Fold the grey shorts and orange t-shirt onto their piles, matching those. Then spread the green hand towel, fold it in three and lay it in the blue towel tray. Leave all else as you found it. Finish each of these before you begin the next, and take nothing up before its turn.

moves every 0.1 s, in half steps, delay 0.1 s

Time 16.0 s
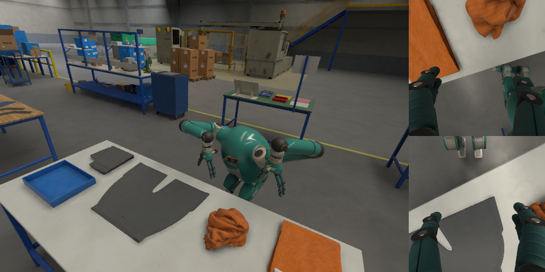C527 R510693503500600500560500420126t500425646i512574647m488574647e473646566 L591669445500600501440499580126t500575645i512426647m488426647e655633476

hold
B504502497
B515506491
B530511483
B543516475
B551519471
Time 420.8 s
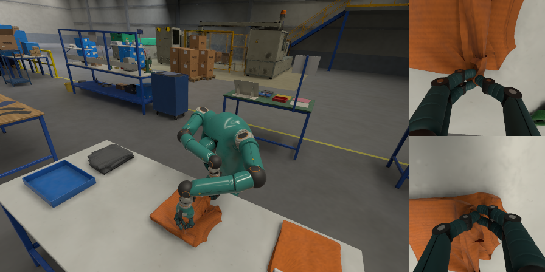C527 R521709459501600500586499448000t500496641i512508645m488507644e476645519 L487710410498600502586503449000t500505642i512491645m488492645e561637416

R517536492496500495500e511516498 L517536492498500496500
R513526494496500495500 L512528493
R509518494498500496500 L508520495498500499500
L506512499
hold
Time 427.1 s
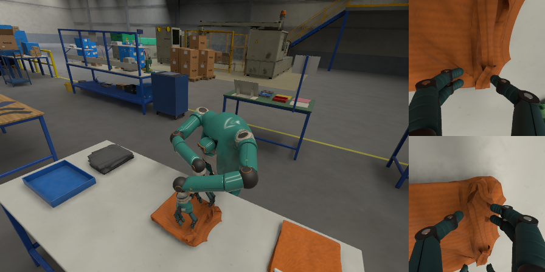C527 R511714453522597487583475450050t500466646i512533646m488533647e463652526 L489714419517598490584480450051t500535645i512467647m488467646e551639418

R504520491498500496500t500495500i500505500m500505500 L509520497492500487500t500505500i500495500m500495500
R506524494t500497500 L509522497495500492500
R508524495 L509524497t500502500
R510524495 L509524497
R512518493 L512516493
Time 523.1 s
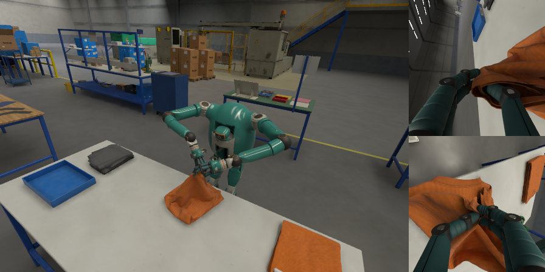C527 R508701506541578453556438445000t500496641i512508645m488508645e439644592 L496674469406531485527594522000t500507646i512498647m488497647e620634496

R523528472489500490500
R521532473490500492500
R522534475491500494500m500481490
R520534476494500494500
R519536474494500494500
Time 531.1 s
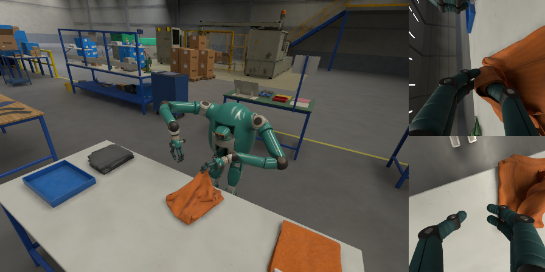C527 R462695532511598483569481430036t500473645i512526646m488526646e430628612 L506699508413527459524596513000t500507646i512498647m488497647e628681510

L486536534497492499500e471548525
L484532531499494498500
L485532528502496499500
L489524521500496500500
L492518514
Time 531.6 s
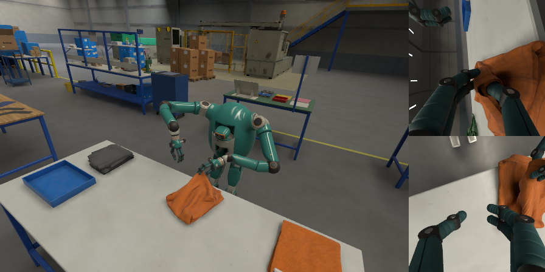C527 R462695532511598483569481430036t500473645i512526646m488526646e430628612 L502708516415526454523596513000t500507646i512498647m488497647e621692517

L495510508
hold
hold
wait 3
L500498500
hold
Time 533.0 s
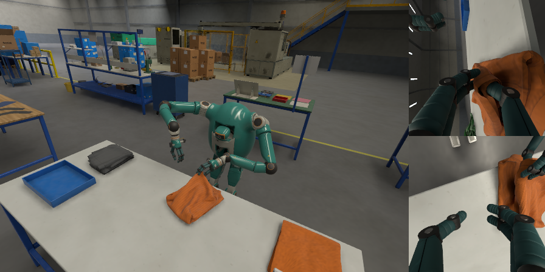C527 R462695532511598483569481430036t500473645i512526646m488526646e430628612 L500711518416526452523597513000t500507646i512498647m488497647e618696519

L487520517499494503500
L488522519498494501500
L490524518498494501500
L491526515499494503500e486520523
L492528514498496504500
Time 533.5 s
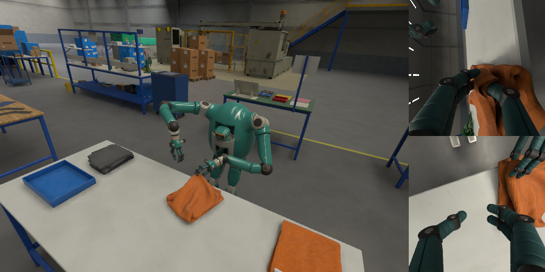C527 R462695532511598483569481430036t500473645i512526646m488526646e430628612 L497717523418524447520597513000t500507645i512498647m488497647e614703526

L491524512498496504500
L495520510
L498514508498498501500
hold
L498502501
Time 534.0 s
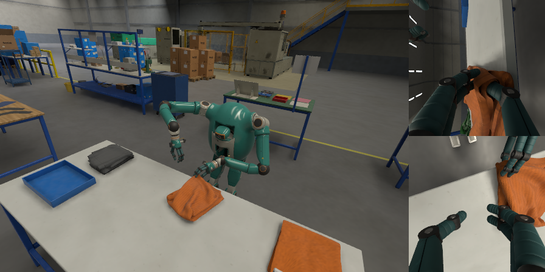C527 R462695532511598483569481430036t500473645i512526646m488526646e430628612 L496722525419521444517598512000t500507645i512498647m488497647e613706531

hold
hold
hold
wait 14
R500500500498498501500 L501490494502502499500
R500500500496498500500t500499500i500501500m500501500 L504478488502504499500
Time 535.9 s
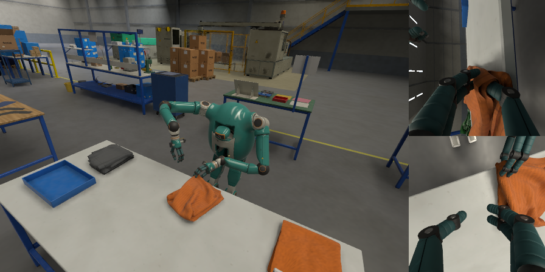C527 R462695532510598483569480431036t500473645i512526646m488526646e430628612 L496721525419521445518598512000t500507645i512498647m488497647e613706530

R502498499494496501500 L505466481502508499500
R502498499492494503500i500502500m500502500 L506458475502510496500e514462454
R503498498490492504500t500499500 L507450470504510495500e513450445
R506500499490490504500t500498500 L510446466504512495500e517442445
R506498499489490505500i500501500m500501500 L508444464502512496500e521438447
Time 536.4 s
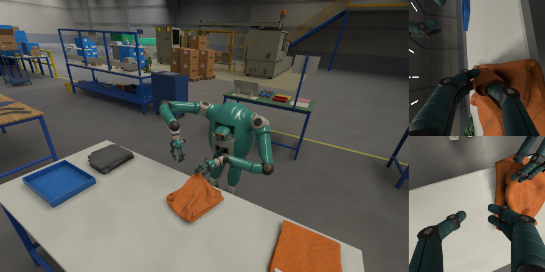C527 R462695532509597476574477437040t500471645i512528646m488528646e429628614 L498709518415525453522597513000t500507645i512498647m488497647e617695518

R509500499486490504500i500501500m500501500 L510444463503512498500e522436451
R510500501486490504500i500501500 L509446461503512498500e524434455
R513502502486490504500t500499500i500501500m500501500 L510448459503512498500e526430458
R514500501486492504500i500501500m500501500 L510448459504512500500e526428463
R516500499486492504500t500499500i500502500m500502500 L510448456504510500500e527426467
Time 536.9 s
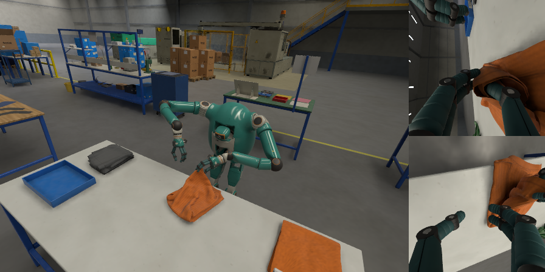C527 R465695532508593464580473447042t500470645i512529646m488529647e427628618 L500695508411528464525596514000t500507645i512498647m488497647e623676506

R518500498486490504500 L509450457503510498500
R518500498486490504500t500498500i500502500m500502500 L505452455503512498500
R518502496486490504500 L502456454505514497500
R520502490484488508500t500498500i500502500m500502500 L501456452505514497500
R525502487482488509500i500501500m500501500 L498458452505514497500
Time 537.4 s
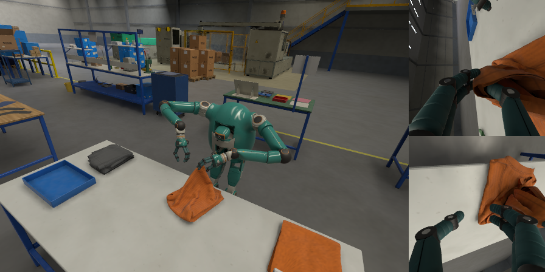C527 R470695530508588453586470459046t500468645i512531646m488531647e427630620 L501683496409532475529595514000t500507645i512498647m488497647e629656500

R528506485483488511500t500499500i500502500m500502500 L495460449506514499500
R530506484485488509500t500499500i500501500m500501500 L492464453504514500500
R528506485486490508500t500499500i500501500m500501500 L492468456503512498500
R523502488488494507500 L492474465503510498500
R518502491490494504500 L494482475502506499500
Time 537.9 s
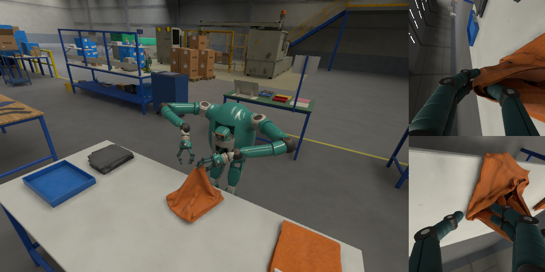C527 R478696526506581442592473472049t500467645i512532646m488532646e428634616 L500673484407534487532594515000t500507645i512498647m488497647e626636497

R509502495 L497492488
R502500499498500501500 L500498496
hold
hold
hold
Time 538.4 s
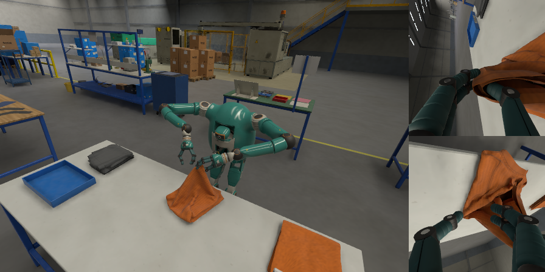C527 R479696525506580440592473473049t500466645i512532646m488532646e428635616 L499672482407534488532593515000t500507645i512498647m488497647e626633497

hold
L500500500500502500500
hold
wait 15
R501502502497498502500 L497500502500498500500
R504502502491498505500 L491498505499496498500
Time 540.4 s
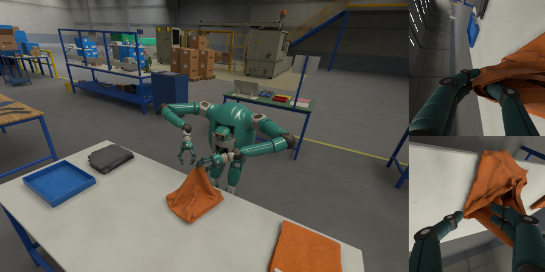C527 R479696525506579440593473473049t500466645i512532646m488532646e427635616 L499672482407534488532593515000t500507645i512498647m488497647e625633497

R507500503485498509500e499508506 L486498508498494497500
R508498502482496513500 L482496509498494497500
R510500501479496515500 L480500510498492497500
R512502500476496515500 L479500511497490495500
R512500497474496516500 L477498512497490495500
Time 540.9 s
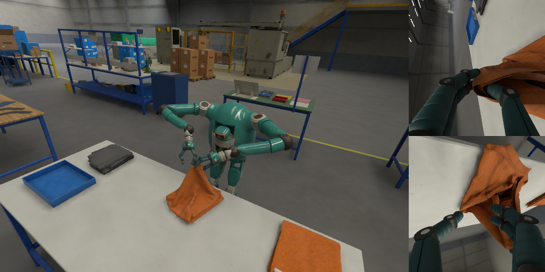C527 R481696525500569428596480480049t500466645i512532646m488532646e427640617 L495672484409537482534593515000t500507645i512498647m488497647e621636496

R513498494474496516500 L477496512497490495500
R515498493474498516500 L477500512497490495500
R515498491474500516500 L476498510497490495500
R517498485474502516500 L476500510499488494500
R517498482474502516500 L474500511497488495500
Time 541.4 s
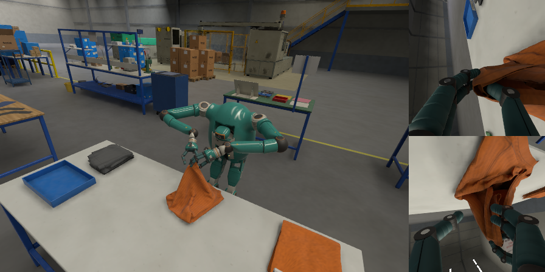C527 R485695523493550414598490486049t500466645i512532646m488532646e429653615 L489672487413541472538591516000t500507645i512498647m488497647e612638495

R517500482476502515500 L477502512498490497500e464500499
R518500484478502514500 L480500510498490497500
R515498486483502511500 L485500507498492497500
R510500489488502507500 L489502505501494497500
R506500494493500504500
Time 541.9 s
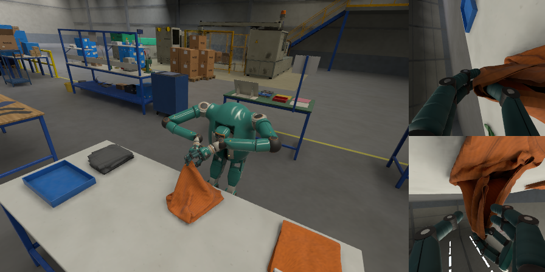C527 R489694518486531406599499485049t500466645i512532646m488533646e434663610 L484672489417543464540590518000t500507645i512498647m488497647e604638495

hold
hold
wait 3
R499500498
hold
R499500498
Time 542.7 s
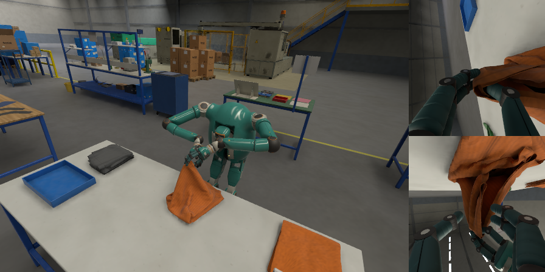C527 R489694518486529405599500485049t500466645i512532646m488533646e434664610 L483672489418544463540590518000t500507645i512498647m488497647e604638495

hold
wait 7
R501504494500502500500
R503508486498502501500
R505510478498504501500t500504500i500497500m500497500
R505512474496506500500t500502500i500498500m500498500e516514473
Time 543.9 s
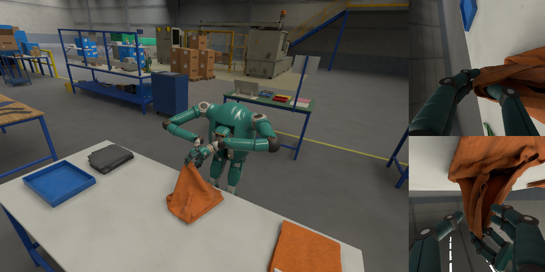C527 R489695516485528405599500484049t500466645i512532646m488532646e436666608 L483672489418544463540590518000t500507645i512498647m488497647e604638495

R504514469496506500500t500506499i500495499m500495499
R502516466496506500500t500501500i500498500m500498500
R500512465496506500500t500504500i500497500m500497500
R498512466496506500500t500499501i500501501m500501501
R497508464497506502500t500503500i500498500m500498500
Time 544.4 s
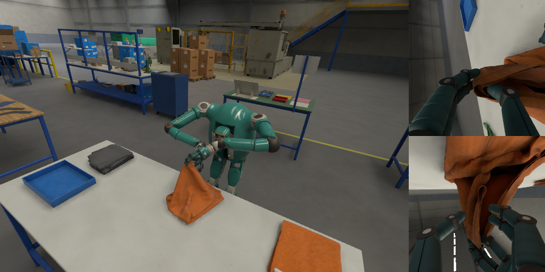C527 R490698507479525405598500478040t500471645i512528646m488528646e441670601 L483672489418544463540590518000t500507645i512498647m488497647e604638495

R494508464497506502500t500500501i500499500m500499500
R491506466496506500500
R491506470497504499500t500501500
R492504476498502501500t500500499i500499500m500499500
R495502484498502501500
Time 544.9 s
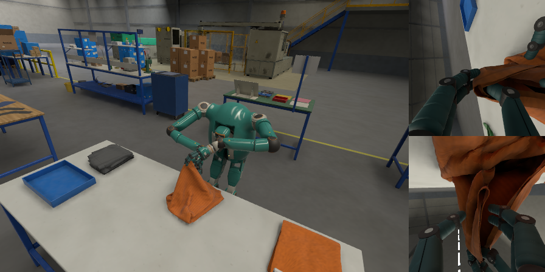C527 R488700498474521406596500474039t500472646i512528646m488528646e445673597 L483672489418544463540590518000t500507645i512498647m488497647e604638495

R497500492
hold
hold
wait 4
R499500498t500504500i500495500m500495500
R500500496t500508500i500491500m500491500
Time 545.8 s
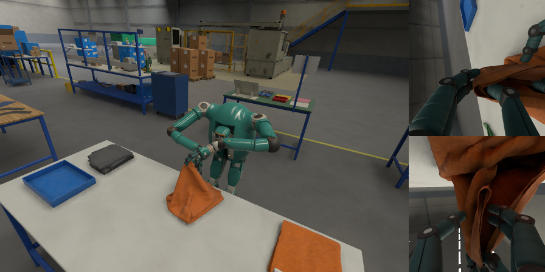C527 R487700496473521406596500473037t500472645i512526646m488526646e445673596 L483672489418544463540590518000t500507645i512498647m488497647e604638495

Rt500511500i500489500m500489500
Rt500503499i500497499m500497499
Rt500513496i500490497m500490497
Rt500501500i500499500m500499500
Rt500510497i500491498m500491498
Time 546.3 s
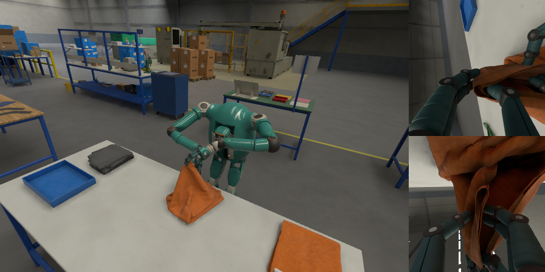C527 R487700496473521406596500473012t500486643i512515645m488515645e446673596 L483672489418544463540590518000t500507645i512498647m488497647e604638495

Rt500497503i500501502m500501502
Rt500505499i500496499m500496499
Rt500514494i500489496m500489496
Rt500526485i500479490m500479490
Rt500523487i500481491m500481491
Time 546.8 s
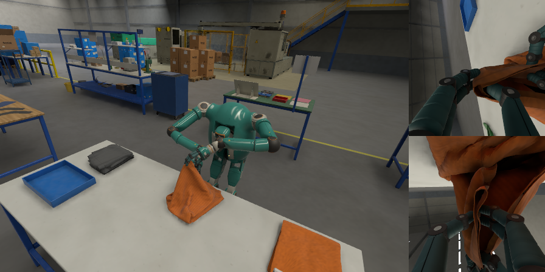C527 R487700496473521406596500473000t500495640i512507643m488507643e446673596 L483672489418544463540590518000t500507645i512498647m488497647e604638495

Ri500483492m500483492
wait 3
Rt500519489
Rm500483492
Ri500483492
hold
Ri500482491m500482491
Rt500520488
hold
hold
Lt500473483i500522487m500522487
Lt500486492i500509494m500509494
Lt500503498i500493498m500494498
Lt500509500i500488500m500488500
Lt500511501i500487500m500488500
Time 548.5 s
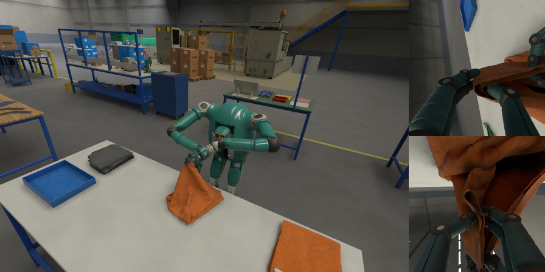C527 R487700496473521406596500473000t500496641i512507644m488507644e446673596 L483672489418544463540590518000t500508644i512495646m488494646e604638495

Lt500509502
Lt500506500i500496500m500497500
Lt500501500
Lt500504499i500495500m500495500
Lt500503500
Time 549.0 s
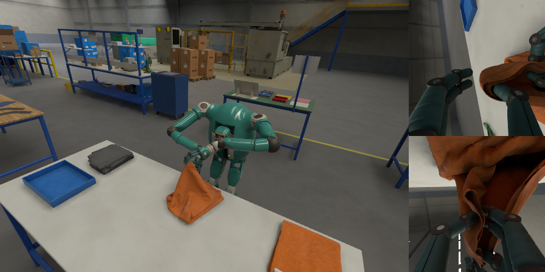C527 R487700496473521406596500473000t500496641i512507644m488507644e446673596 L483672489418544463540590518017t500519645i512485646m488485646e604638495

hold
hold
Lt500504500i500496500m500495500
Lm500496500
hold
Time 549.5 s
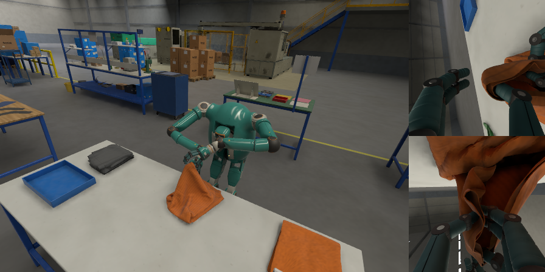C527 R487700496473521406596500473000t500496641i512507644m488507644e446673596 L483672489418544463540590518030t500524645i512478646m488477646e604638495

Lt500501500
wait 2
L505496504499500498500
L514490510
L527482516
R498498501 L540478522501500497500
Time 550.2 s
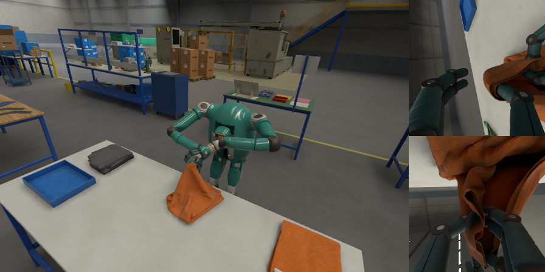C527 R487700496473521406596500473000t500496641i512507644m488507644e446673596 L486670491418544463540590518032t500526646i512477646m488476646e606637495

R497496499501500497500 L551478522501500494500
R496494498e495486496 L559482523503500493500
R492488498505502497500e494480494 L565492518505500490500t500499500
R485480495510504496500 L567500513508498483500
R479472492513504494500 L571506508511498479500
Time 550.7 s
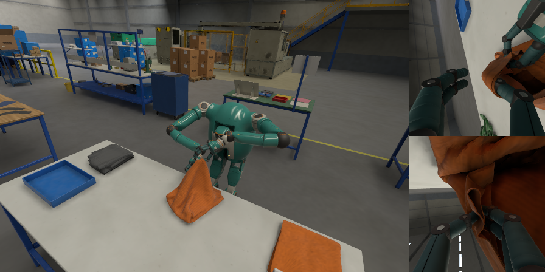C527 R485698495473525407596499471000t500496641i512507644m488507644e444669595 L503667497423553464548585522032t500525646i512477646m488476646e619628496

R476466491514504492500 L570512504510498478500
R474458488512506493500 L570516499510498478500e548462517
R473458486513506494500 L568520496511496477500e544466518
R474458488515506493500 L566522492511496477500e538474516
R475456487514506492500 L562526490513496475500
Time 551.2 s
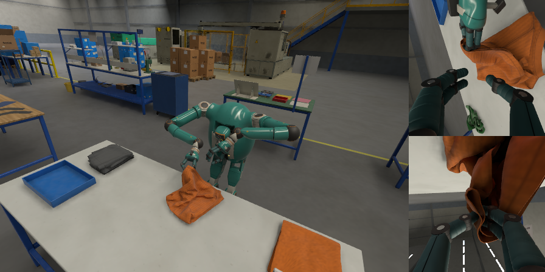C527 R478687492470538412594496466000t500496641i512507644m488507644e441657593 L522672496437571468564571531032t500525646i512477646m488476646e632619501

R476456484515506491500 L558532488515496474500
R477448481515506491500 L557532486512496474500
R477452481515508491500 L554542485514496473500
R478454480515508491500e505448485 L550548486514496473500
R481454481515506491500 L542552484514496473500
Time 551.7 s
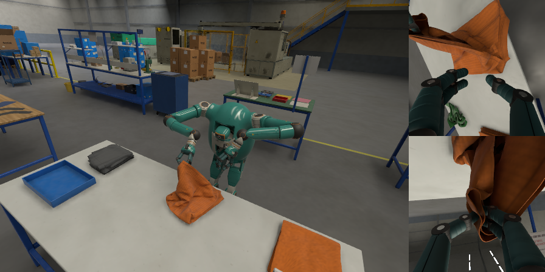C527 R472675488469553421591493460000t500496641i512507644m488507644e441645590 L538683493457587477577549541032t500525646i512477646m488476646e636618503

R484454482515506491500 L531552486512498474500
R487462482516506492500i500482491 L524558485515498474500
R488462481515506493500 L518562487515498474500
R491466482515506493500 L513562487513498475500
R493472485513504494500 L507560489511500477500e455518483
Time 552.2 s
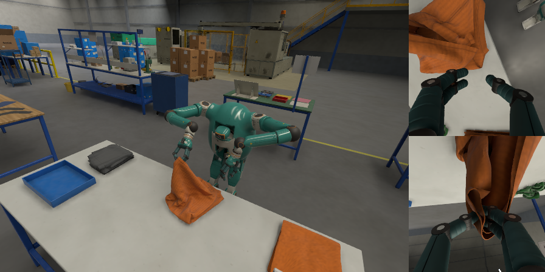C527 R468665483469566431588493454000t500496641i512506644m488507644e445635584 L545699490480597489585523547032t500525646i512477646m488476646e629623499

R494476490511504495500 L503552489509500480500
R495482491509502495500 L500542493508500486500
R497488495 L500526496505500492500
hold
R500500500500502500500m500481490
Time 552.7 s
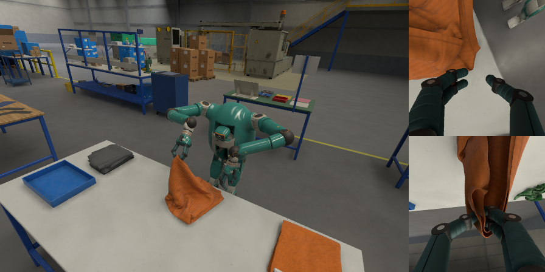C527 R467661481470571436587493452000t500496641i512506644m488507644e447632582 L545708488491599495587511548032t500525646i512477646m488476646e621627497

L500500500500500500500
hold
L500500500
hold
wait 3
L494504499
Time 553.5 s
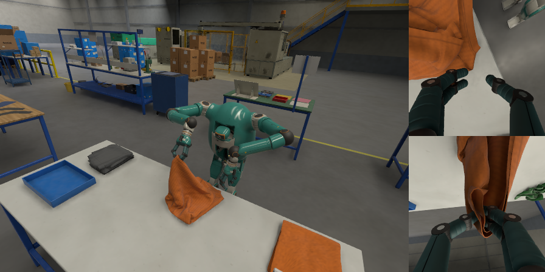C527 R467661481470571436587493451000t500496641i512506644m488506644e447632582 L545708488491599495587511548032t500525646i512477646m488476646e621627497

L488508496
L482514494500502500500
L479520492
L479524492498502501500
L479526492
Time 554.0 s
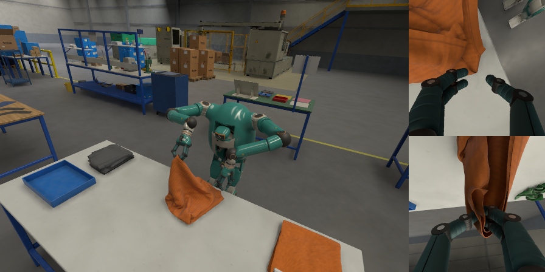C527 R467661481470571436587493451000t500496641i512506644m488506644e447632582 L541712486491599494588511547032t500525646i512477646m488476646e616630496

L482528494501502502500
L486530497
L493530497498502501500
L497530499498502501500
L499530498
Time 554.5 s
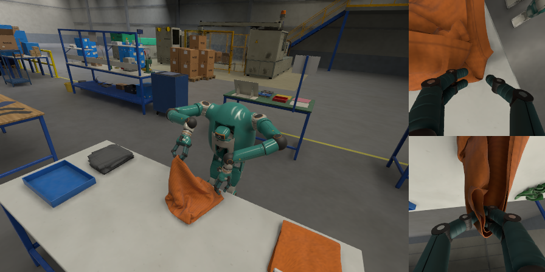C527 R467661481470571436587493451000t500496641i512506644m488506644e447632582 L538720485490599494588512546032t500525646i512477646m488476646e613635495

L500528500
L501522502
L500516500e496502500
hold
hold
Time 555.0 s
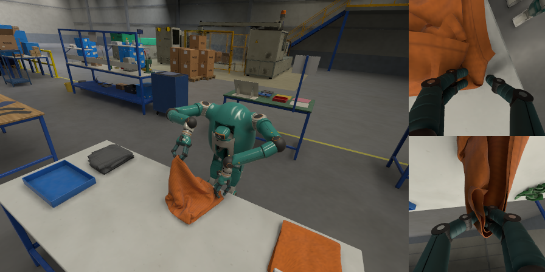C527 R467661481470571436587493451000t500496641i512506644m488506644e447631582 L538725485490599494588512546032t500525646i512477646m488476646e612637495

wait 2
L500500500
hold
L500502500
L498504501
L498504501
L500504500
